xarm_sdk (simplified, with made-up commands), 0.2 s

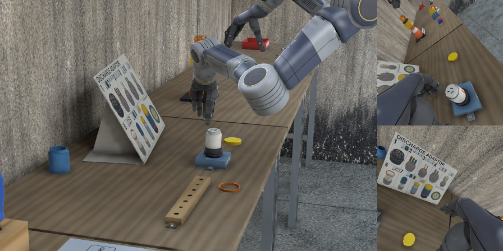R 495 -163 1191, 0 0 -100, 100 0 0, 96, tips 15 -12 123, 21 106 124, 4 106 125, -13 107 122, -28 104 102. L 506 85 1017, 2 3 -100, -38 93 2, 66, tips 15 -6 124, 21 -87 125, 4 -87 125, -12 -88 122, -28 -90 109. Base. Camera -190 1706 1494, 41 -87 -27, -90 -43 1
right.set_servo_cartesian([494.6, -163.4, 1190.5, -179.9, -0.1, 89.9])
right.set_gripper_position(850)
right.move_thumb(14.9, -12.0, 123.1)
right.move_index(21.1, 105.6, 124.2)
right.move_middle(3.9, 106.3, 125.3)
right.move_ring(-12.6, 106.7, 121.6)
right.move_little(-28.2, 104.3, 102.2)
left.set_servo_cartesian([506.3, 84.8, 1017.4, 179.1, 1.8, -157.9])
left.set_gripper_position(587)
left.move_thumb(14.8, -6.0, 124.3)
left.move_index(21.4, -87.3, 125.4)
left.move_middle(4.1, -87.2, 125.3)
left.move_ring(-12.3, -87.6, 121.6)
left.move_little(-27.7, -89.6, 108.9)
base.move(0.0, 0.0, 0.0)

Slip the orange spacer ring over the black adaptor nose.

right.set_servo_cartesian([494.6, -162.6, 1190.6, -180.0, -0.1, 89.9])
left.set_servo_cartesian([491.7, 119.0, 1006.1, 179.3, 1.3, -167.0])
left.set_gripper_position(591)
left.move_thumb(14.9, -5.6, 124.3)
left.move_index(21.3, -87.5, 125.4)
left.move_middle(4.2, -87.3, 125.3)
left.move_ring(-12.3, -87.8, 121.6)
left.move_little(-27.6, -89.6, 108.9)
base.move(-0.1, 0.0, 0.0)
